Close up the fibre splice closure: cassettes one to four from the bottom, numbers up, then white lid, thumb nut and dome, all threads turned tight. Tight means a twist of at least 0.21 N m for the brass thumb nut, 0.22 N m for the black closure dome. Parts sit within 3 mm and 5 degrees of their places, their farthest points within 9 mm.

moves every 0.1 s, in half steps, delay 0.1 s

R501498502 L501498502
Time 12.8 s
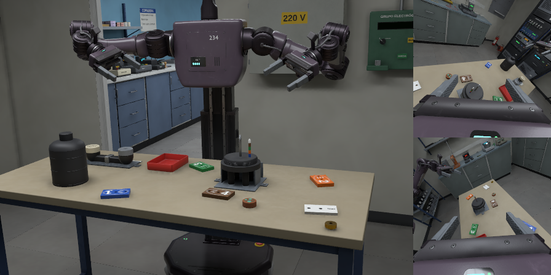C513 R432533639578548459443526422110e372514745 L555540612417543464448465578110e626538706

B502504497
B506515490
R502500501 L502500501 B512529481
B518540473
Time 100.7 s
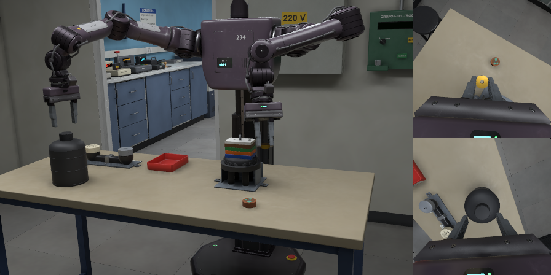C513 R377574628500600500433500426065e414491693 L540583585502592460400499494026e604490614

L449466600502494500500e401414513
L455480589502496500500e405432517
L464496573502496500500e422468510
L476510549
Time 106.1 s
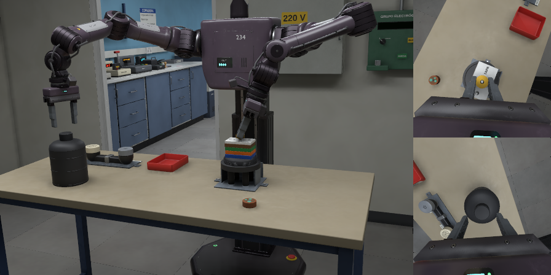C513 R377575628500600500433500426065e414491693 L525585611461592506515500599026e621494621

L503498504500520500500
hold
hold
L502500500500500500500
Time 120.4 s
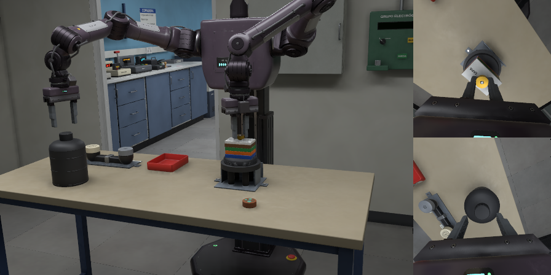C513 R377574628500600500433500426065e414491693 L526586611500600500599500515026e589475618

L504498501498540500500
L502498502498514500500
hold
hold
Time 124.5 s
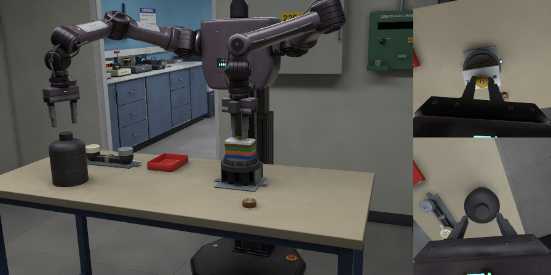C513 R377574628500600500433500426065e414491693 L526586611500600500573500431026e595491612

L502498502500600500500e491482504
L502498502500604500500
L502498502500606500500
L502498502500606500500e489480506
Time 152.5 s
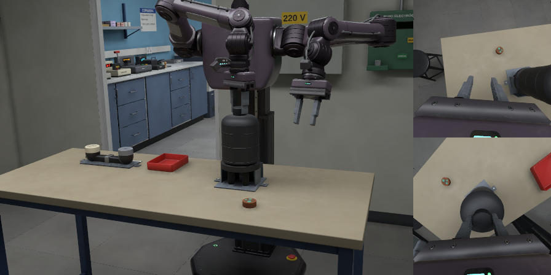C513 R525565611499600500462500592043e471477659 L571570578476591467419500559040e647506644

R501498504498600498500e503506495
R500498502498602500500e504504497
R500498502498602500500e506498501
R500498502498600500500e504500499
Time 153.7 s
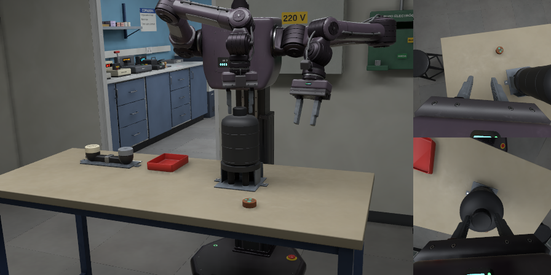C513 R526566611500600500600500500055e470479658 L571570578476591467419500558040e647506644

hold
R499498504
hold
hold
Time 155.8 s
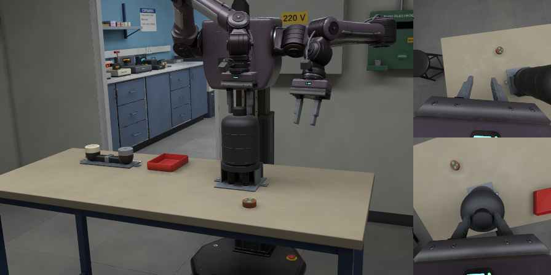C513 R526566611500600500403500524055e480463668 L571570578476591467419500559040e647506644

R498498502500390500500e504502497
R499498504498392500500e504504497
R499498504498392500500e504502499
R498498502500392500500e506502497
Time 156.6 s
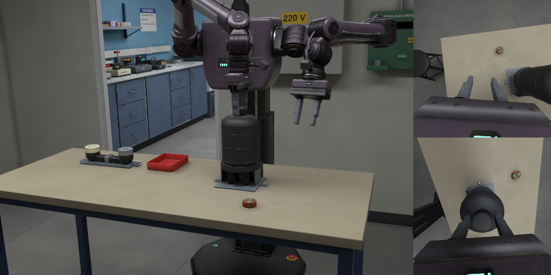C513 R526566611500600500476500403055e480463668 L571570578476591467419500559040e647506644

R498498502500408500500e506502497
R498498502500426500500e504504497
R499498504500458500500
R500500502500492500500
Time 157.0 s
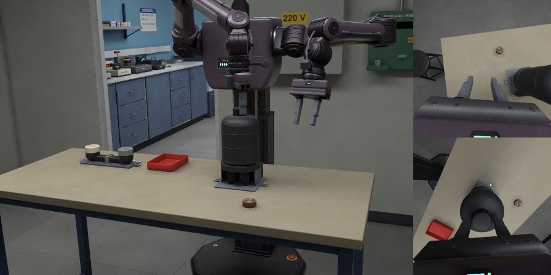C513 R525566611500600500539500408043e480463668 L571570578476591467419500559040e647506644

R500500502500526500500
R500500502500556500500
R500500502500582500500
R500500502500598500500
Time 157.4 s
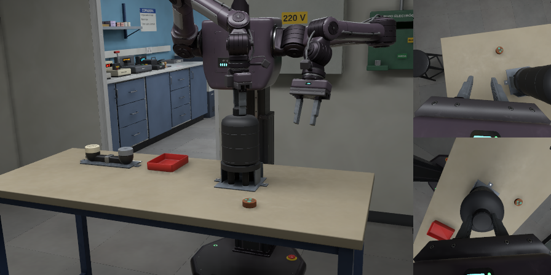C513 R525566611500600500511500401043e478466666 L571570578476591467419500559040e647506644

R500500502500602500500
R501500504500602498500
R501500504498604498500
R500500502498604498500
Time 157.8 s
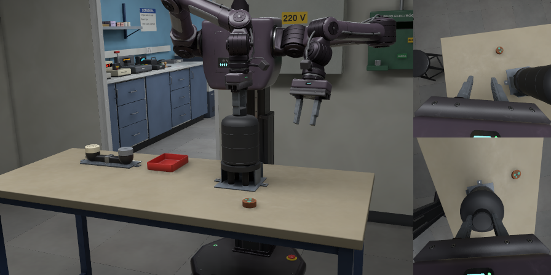C513 R525566611500600500439500421043e473472662 L571570578476591467419500559040e647506644

R501500504500604498500e491524485
R501500504500602498500
R501500504500602498500
R501500504500602500500e497516492
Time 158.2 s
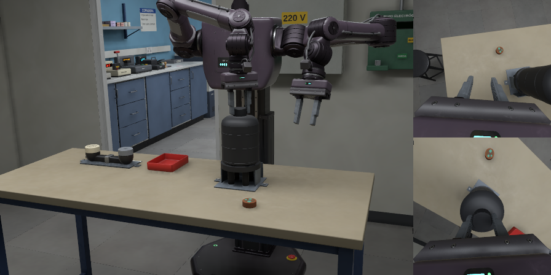C513 R525566611500600500401500488043e471477659 L571570578476591467419500559040e647506644

R501500504500602500500e504502499
R501500504500602500500e504500501
R501500504498602500500e502506498
R501500504498602500500e504504497
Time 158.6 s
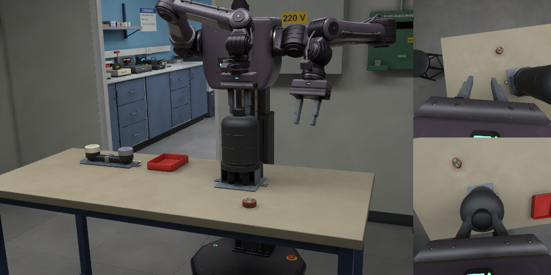C513 R525566611500600500421500562043e471478659 L571570578476591467419500559040e647506644

R501500504500604498500e506496501
R501500504500604498500e504500499
R500500502500602500500e502502500
R500500502500602500500e502506498
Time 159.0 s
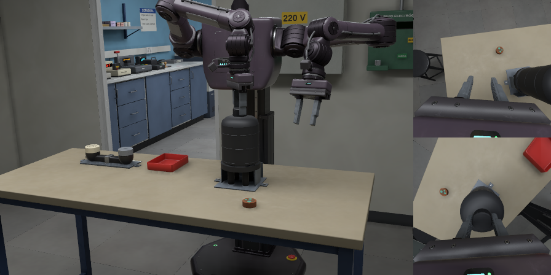C513 R525566611500600500489500599043e471477659 L571570578476591467419500558040e647506644

R500500502498602500500e502506498
R500500502498602500500e504504497
R500500502498604500500e502504498
R500500502498604500500e504500499
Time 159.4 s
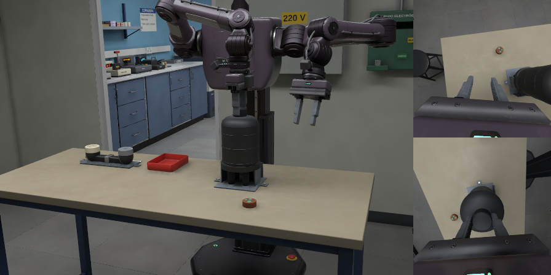C513 R525566611500600500562500578043e471478659 L571569578476591467419500559040e647506644

R500500502498602500500
R500500502498600500512e497516492
R500500502500588500500e502506498
R500500502500568500500
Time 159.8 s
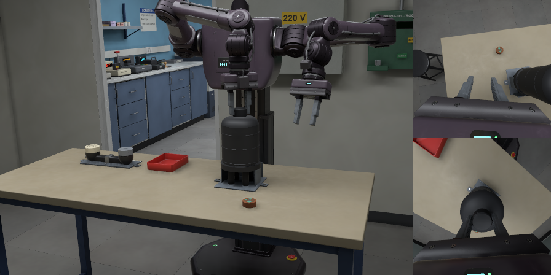C513 R525566611500600500599500513043e470479658 L571570578476591467419500559040e647506644

R499498504498540500500e502502500
hold
R496498503
hold
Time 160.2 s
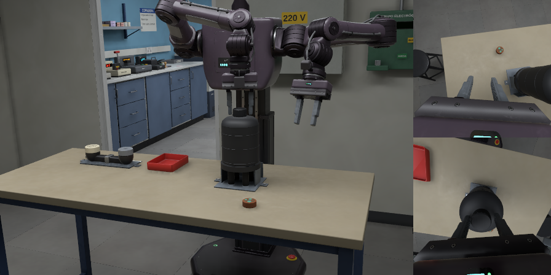C513 R526566611500600500599500488055e470479658 L571570579476591467419500558040e647506644

hold
hold
R499498504500472500500
R499498504500442500500
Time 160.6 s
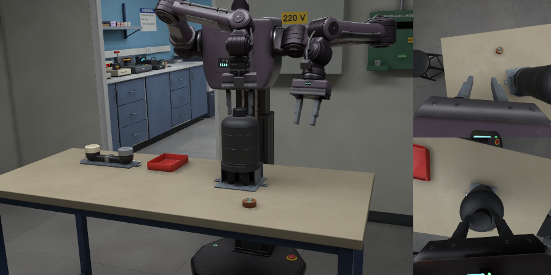C513 R526566611500600500600500497055e470479658 L571570578476591467419500559040e647506644

R499498504500420500500
R499498504500406500500e518476509
R498500502500402500500
R498500502500400500500
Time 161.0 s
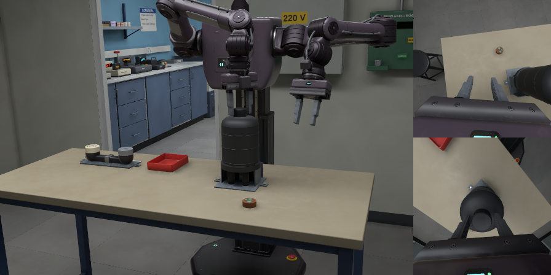C513 R526567611500600500574500568055e472474661 L571570578476591467419500559040e647505644

R498498502500400500500e523474514
R499498504500400500500
R499498504500400500500
R500498502500400500500
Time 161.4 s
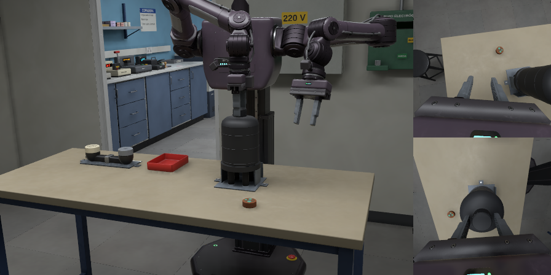C513 R526566611500600501506500600055e476468664 L571570578476591467419500558040e647505644

R498498502500400500500e525478518
R499500504500400498500
R499498504498400498500e514490508
R498498502498400500500e506500499
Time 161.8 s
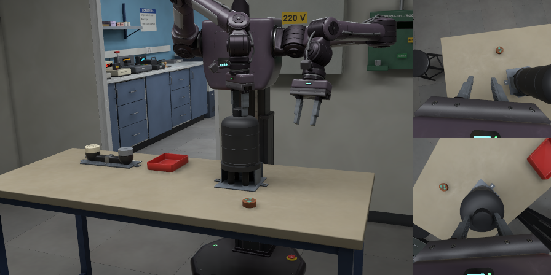C513 R526567611500600500442500582055e480464667 L571570578476591467419500558040e647506644

R498498502500400500500e503506493
R498498502500400500500e501506496
R498498502500400500500e504502499
R499500504500400500500e506502499
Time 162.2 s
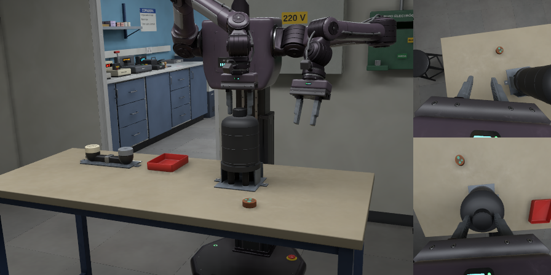C513 R526566611500600500402500519055e480464667 L571570578476591467419500559040e647506644

R499498504500400500500e504502497
R498498502500400500500e501506496
R500498502500400500500e501506496
R500500502500402498479
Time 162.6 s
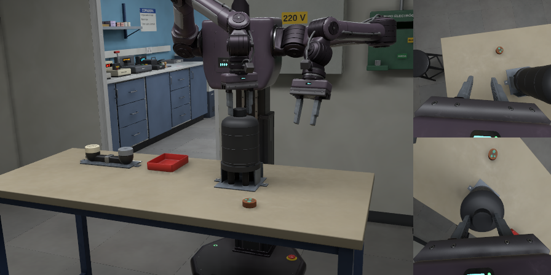C513 R526566611500600500416500446055e480464667 L571570578476591467419500559040e647506644

R498500502500416498500e504502499
R499498504498434500500e499508494
R499498504498462500500
R499498504500490500500
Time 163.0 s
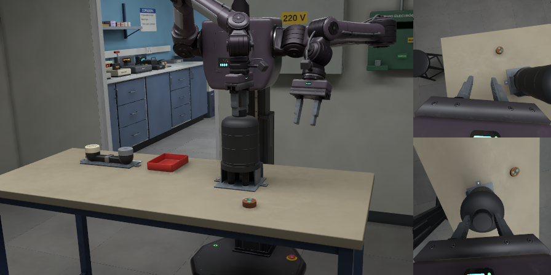C513 R526566611500600500452500412045e480464667 L571570578476591467419500558040e647506644

R498498502500524500500e494516487
R499498504500552500500
R499500504500574500500
R499500504500588500500
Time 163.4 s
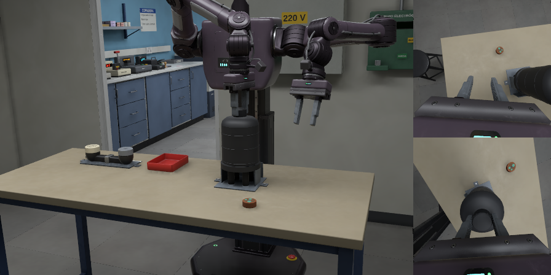C513 R526567611500600500420500440043e477467665 L571570578476591467419500559040e647506644

R499500504500592500500
R499500504500592498500
R499500504500592498500
R501500504500592498500
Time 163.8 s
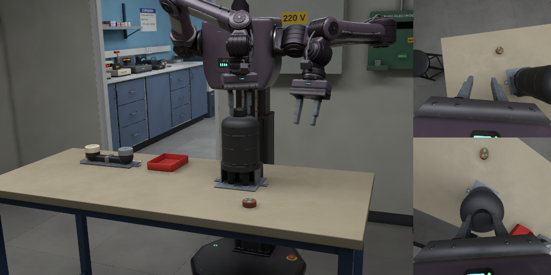C513 R525567611499600500400499498043e473473661 L571570578476591467419500559040e647506644

R501500504500592498500e496520489
R501500504500590498500
R501498504500578498500
R501498504500562498500
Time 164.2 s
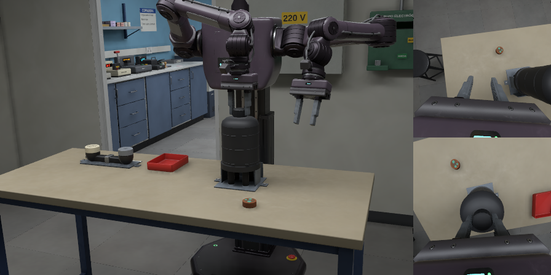C513 R525567611499600500420499560043e471477659 L571570578476591467419500559040e647506644

R501498504500536498500
hold
hold
R501498504500518498500e504496501
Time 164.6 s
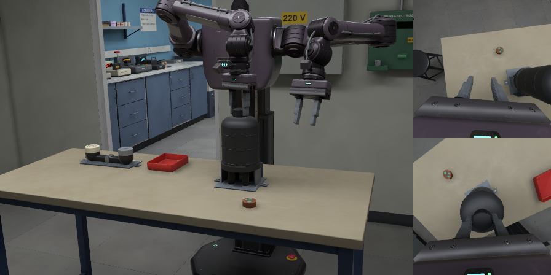C513 R525567611499600500432499574043e470478658 L571570578476591467419500559040e647506644

R501498504500536498500e507492503
R501498504500550498500
R501498504500560498500e499508496
R503498504500564498500e504500499
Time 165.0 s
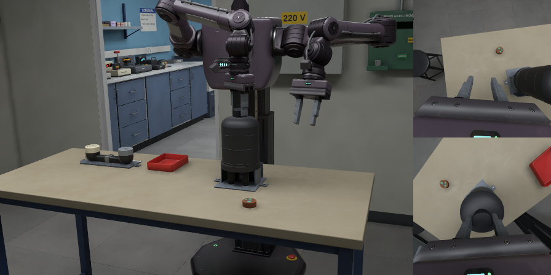C513 R525567611499600500461499592043e471478659 L571570578476591467419500559040e647506644

R503498504498564498500
R503498504498564498500e502502498
R503498504498564498500e504498501
R503498504498564498500
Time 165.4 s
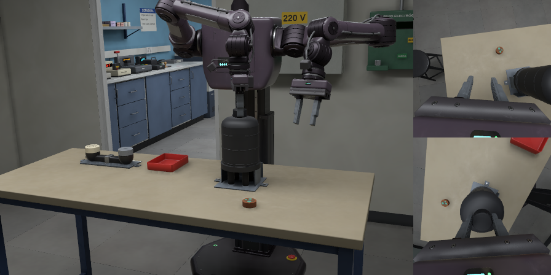C513 R525567611500600501509499600043e471478659 L571570578476591467419500559040e647506644

R503498504498564498500e502500500
R502498502498566498500
R500498502498564500500e504504497
R499498504500550500500e506496501
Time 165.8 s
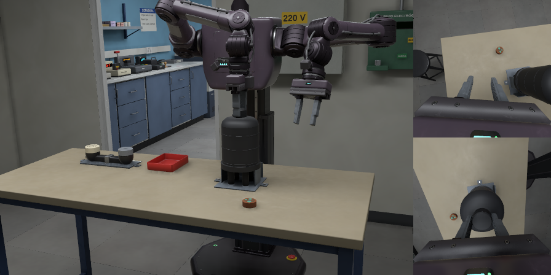C513 R526567611500600500553500585043e471478659 L571570578476591467419500558040e647506644

R499498504500500500500e504502499
hold
hold
hold
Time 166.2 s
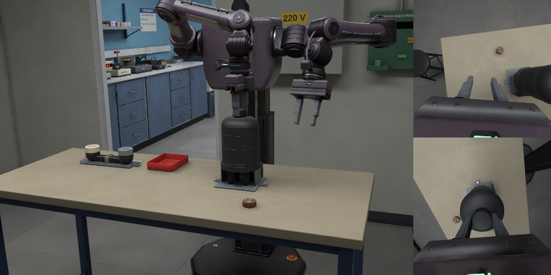C513 R526567611500600500554500584043e471478659 L571570578476591467419500558040e647506644

hold
R497498505500502500500
R497498505500522500500e504498499
R497498505500548500500e504498501
R497498507500560500500
R497498507500558500518e502506498
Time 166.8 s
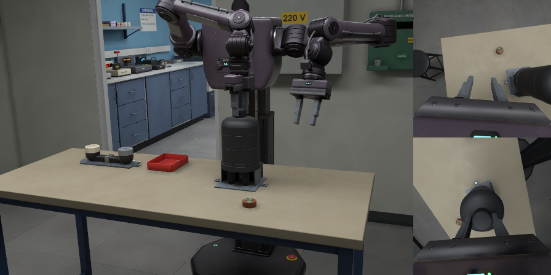C513 R526567611500600500571500570044e470478659 L571570578476591467419500559040e647506644

R497498507500538500500
hold
R499498504
hold
